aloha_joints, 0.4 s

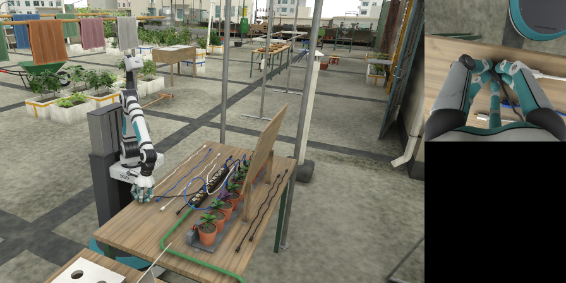R joints 38 6 121 -14 56 -73, 353 -294 17, -15 -14 -98, 71 67 -20, 27, tips 0 -22 146, 13 -4 147, 12 16 146, -13 18 146, -14 -4 147. Torso joints 480. Base. Camera 1269 -1428 983, -38 83 -40, 91 42 3
[0.667, 0.097, 2.116, -0.241, 0.974, -1.281, 0.17, 0.000, -0.022, 0.146, 0.013, -0.004, 0.147, 0.012, 0.016, 0.146, -0.013, 0.018, 0.146, -0.014, -0.004, 0.147, 0.480, 0.000, 0.000, 0.000]

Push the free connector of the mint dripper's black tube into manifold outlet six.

[0.567, 0.132, 2.100, -0.422, 1.049, -1.083, 0.07, 0.000, -0.020, 0.146, 0.009, -0.003, 0.144, 0.010, 0.014, 0.145, -0.011, 0.016, 0.145, -0.008, -0.003, 0.145, 0.480, 0.000, 0.000, 0.000]
